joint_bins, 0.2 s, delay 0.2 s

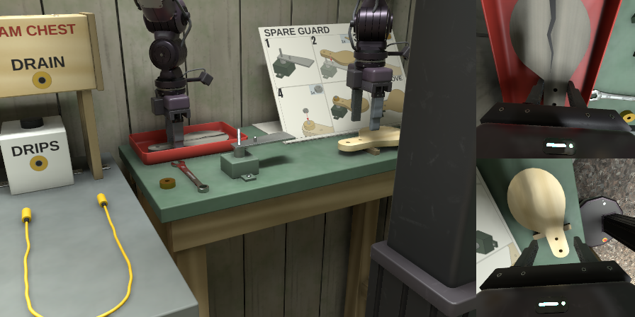R joints 74 52 -120 104 -50 -19 -123, 359 -249 72, 0 0 -100, -99 16 0, 70. L joints 65 12 -111 44 -55 0 39, 543 142 18, 0 0 -100, -100 -3 0, 44. Torso joints 947. Base. Camera -378 377 330, 86 -37 -35, -40 -92 -2

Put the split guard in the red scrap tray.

128 127 128 128 128 128 125 162 128 128 128 128 128 128 128 134 128 128 128 128
